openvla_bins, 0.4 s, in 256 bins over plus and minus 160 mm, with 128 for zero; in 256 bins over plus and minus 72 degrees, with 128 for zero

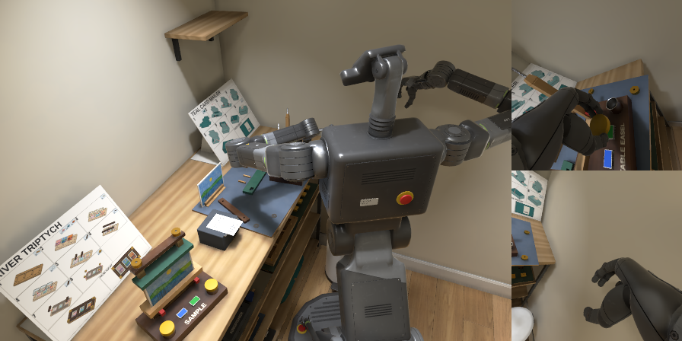R 591 -282 1462, -1 63 78, -30 -74 60, 46, tips 15 16 124, 24 77 125, 7 78 126, -10 40 66, -21 39 60. L 217 -105 1640, 3 69 72, 13 71 -69, 34, tips 15 -22 124, 24 -70 125, 7 -73 125, -10 -43 56, -22 -42 50. Base. Camera 1860, -7 -80 -59

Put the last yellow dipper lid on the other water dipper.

128 128 128 128 128 128 123 128 128 128 128 128 128 128 128 128 128 128 128 128 128 128 146 111 166 129 108 112 53 129 127 128 128 128 128 128 128 128 128 128 128 128 128 128 128 128 128
